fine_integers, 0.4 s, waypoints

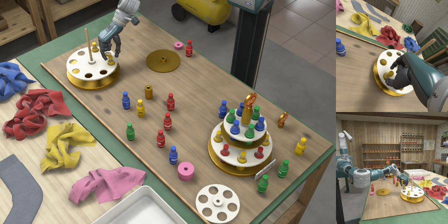R 614 -285 110, 13 13 -98, 91 -41 7, 18, tips 15 23 125, 15 70 126, 7 43 73, -10 39 64, -22 40 58. Base. Camera 1490 715 1193, -53 -42 -74, -62 78 0
61382,-28467,11029,-25935,-16883,-2774,1835,1504,2329,12466,1549,7034,12564,656,4294,7326,-992,3931,6389,-2189,4025,5789,0,0,0

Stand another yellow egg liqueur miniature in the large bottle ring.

67380,-14489,12395,-26157,-17045,-1438,1834,1485,2323,12467,1544,7024,12562,656,4388,7390,-992,4031,6589,-2090,3926,5913,-1,2,1
